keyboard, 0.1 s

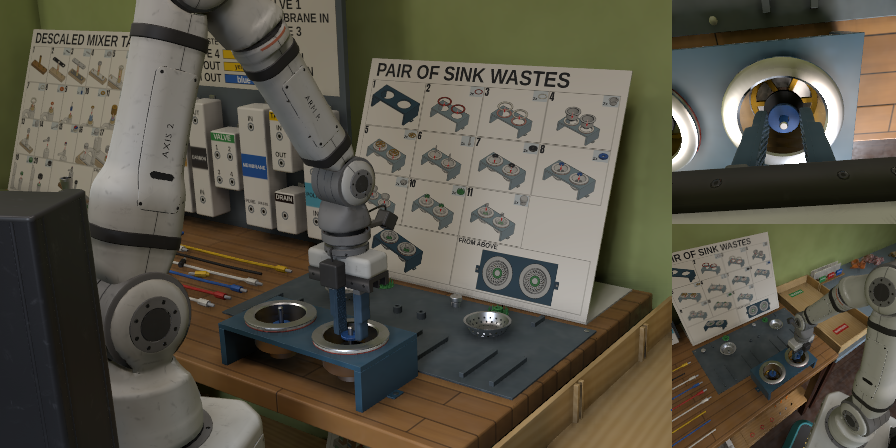R -5 535 1230, 0 100 1, 77 0 -63, 29. Camera 618, -1 29 96, 100 5 0

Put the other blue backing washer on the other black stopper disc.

> f3 x5
